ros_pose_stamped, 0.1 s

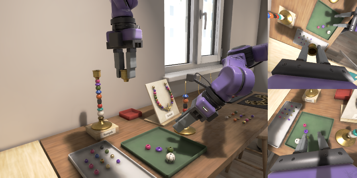R 440 140 91, 67 23 -71, 33 -94 1, 36. L 551 263 268, 0 0 -100, -99 -12 0, 30. Base. Camera 191 621 332, 66 -72 -22, -74 -67 -5
right_pose: {position: {x: 0.4397, y: 0.1396, z: 0.0910}, orientation: {x: -0.911, y: -0.158, z: -0.376, w: 0.060}}
right_gripper: {position: 0.0359}
left_pose: {position: {x: 0.5505, y: 0.2631, z: 0.2678}, orientation: {x: -0.748, y: 0.664, z: -0.001, w: 0.001}}
left_gripper: {position: 0.0298}
base: {forward: 0.0000, left: 0.0000, turn_left: 0.000}

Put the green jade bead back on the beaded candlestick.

right_pose: {position: {x: 0.4511, y: 0.1773, z: 0.0631}, orientation: {x: -0.905, y: -0.189, z: -0.374, w: 0.080}}
left_pose: {position: {x: 0.5504, y: 0.2630, z: 0.2679}, orientation: {x: -0.748, y: 0.664, z: -0.001, w: 0.000}}
left_gripper: {position: 0.0000}
